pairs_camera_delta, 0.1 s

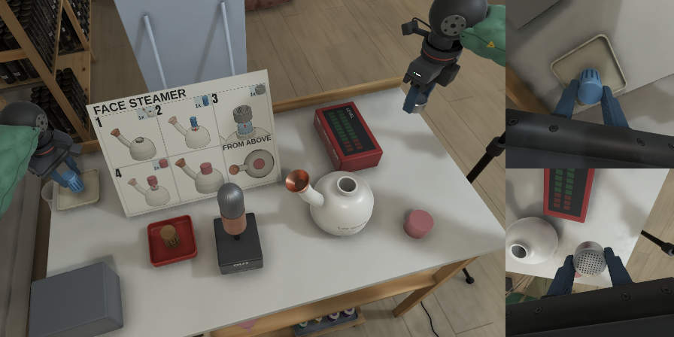R 360 -148 786, 4 58 82, 76 -54 35, 44. L -477 21 928, 4 58 82, -44 74 -50, 34. Base. Camera 824, -3 -57 -82

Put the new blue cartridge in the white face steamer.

R: position x=+0 y=+0 z=-1 grip=-10 | L: position x=+4 y=-17 z=-31 rotation rx=+0.0 ry=-0.1 rz=+0.1 grip=-10 | base forward=+0 left=+0 turn_left=+0.0
